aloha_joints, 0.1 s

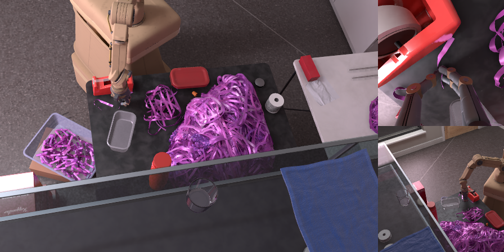R joints 46 58 96 -6 37 -87, 280 -215 15, -5 9 -100, 88 48 0, 0, tips 0 -6 122, 10 3 123, -10 8 123. Torso joints 171. Camera 914 -679 1445, -24 38 -89, 66 74 14
[0.795, 1.009, 1.674, -0.113, 0.645, -1.510, 0.00, 0.000, -0.006, 0.122, 0.010, 0.003, 0.123, -0.010, 0.008, 0.123, 0.171]

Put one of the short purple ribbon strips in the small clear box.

[0.795, 1.011, 1.673, -0.115, 0.646, -1.508, 0.00, 0.000, -0.001, 0.122, 0.010, 0.000, 0.124, -0.010, 0.003, 0.123, 0.171]
